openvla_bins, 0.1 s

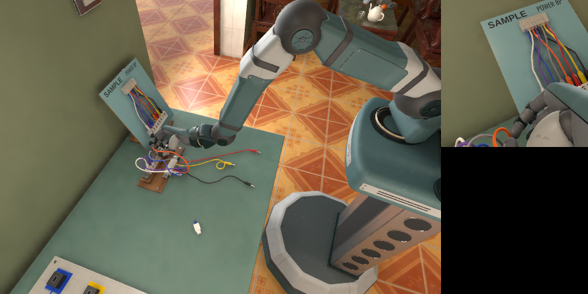R -216 15 802, -75 66 4, -58 -68 45, 0, tips 19 37 107, 19 53 108, 7 44 67. Base. Camera 704, 1 -62 -78

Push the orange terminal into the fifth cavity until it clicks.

128 129 129 128 128 128 0 128 128 128 128 127 128 128 128 128 128 128 128
